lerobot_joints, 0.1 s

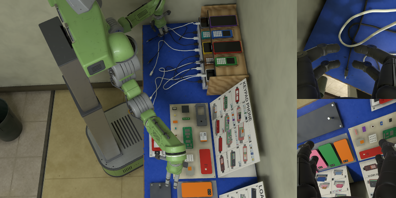R joints 88 -19 80 54 65 -153 -68, 98 -601 1006, 0 0 -100, 70 71 0, 126, tips 18 -74 147, 18 74 147, -18 74 147, -18 -74 147. L joints 9 -12 49 56 143 114 -128, 477 258 822, 0 0 -100, 14 -99 0, 24, tips 18 20 131, 18 -20 131, -18 -20 131, -18 20 131. Torso joints 785. Base. Camera -124 -968 2527, 17 44 -88, 88 -47 -6
{"right_j1.pos": 87.6, "right_j2.pos": -18.9, "right_j3.pos": 80.1, "right_j4.pos": 53.7, "right_j5.pos": 64.7, "right_j6.pos": -153.4, "right_j7.pos": -68.2, "right_grip.pos": 100, "right_thumb_x.pos": 18.4, "right_thumb_y.pos": -73.9, "right_thumb_z.pos": 146.7, "right_index_x.pos": 18.4, "right_index_y.pos": 73.7, "right_index_z.pos": 146.7, "right_middle_x.pos": -18.4, "right_middle_y.pos": 73.7, "right_middle_z.pos": 146.7, "right_ring_x.pos": -18.4, "right_ring_y.pos": -73.7, "right_ring_z.pos": 146.7, "left_j1.pos": 9.0, "left_j2.pos": -12.4, "left_j3.pos": 49.2, "left_j4.pos": 56.2, "left_j5.pos": 142.9, "left_j6.pos": 113.6, "left_j7.pos": -128.4, "left_grip.pos": 19, "left_thumb_x.pos": 18.4, "left_thumb_y.pos": 20.0, "left_thumb_z.pos": 130.7, "left_index_x.pos": 18.4, "left_index_y.pos": -19.8, "left_index_z.pos": 130.9, "left_middle_x.pos": -18.4, "left_middle_y.pos": -19.8, "left_middle_z.pos": 130.9, "left_ring_x.pos": -18.4, "left_ring_y.pos": 19.9, "left_ring_z.pos": 130.7, "t1.pos": 784.6, "forward.pos": 0.0, "left.pos": 0.0, "turn_left.pos": 0.0}

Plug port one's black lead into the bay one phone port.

{"right_j1.pos": 87.6, "right_j2.pos": -18.9, "right_j3.pos": 80.1, "right_j4.pos": 53.7, "right_j5.pos": 64.8, "right_j6.pos": -153.4, "right_j7.pos": -68.3, "right_grip.pos": 100, "right_thumb_x.pos": 18.4, "right_thumb_y.pos": -73.8, "right_thumb_z.pos": 146.7, "right_index_x.pos": 18.4, "right_index_y.pos": 73.6, "right_index_z.pos": 146.7, "right_middle_x.pos": -18.4, "right_middle_y.pos": 73.6, "right_middle_z.pos": 146.7, "right_ring_x.pos": -18.4, "right_ring_y.pos": -73.6, "right_ring_z.pos": 146.7, "left_j1.pos": 8.9, "left_j2.pos": -15.5, "left_j3.pos": 50.2, "left_j4.pos": 58.2, "left_j5.pos": 142.9, "left_j6.pos": 113.6, "left_j7.pos": -129.8, "left_grip.pos": 14, "left_thumb_x.pos": 18.4, "left_thumb_y.pos": 16.5, "left_thumb_z.pos": 130.2, "left_index_x.pos": 18.4, "left_index_y.pos": -16.8, "left_index_z.pos": 130.4, "left_middle_x.pos": -18.4, "left_middle_y.pos": -16.8, "left_middle_z.pos": 130.4, "left_ring_x.pos": -18.4, "left_ring_y.pos": 17.4, "left_ring_z.pos": 130.2, "t1.pos": 784.5, "forward.pos": 0.0, "left.pos": 0.0, "turn_left.pos": 0.0}
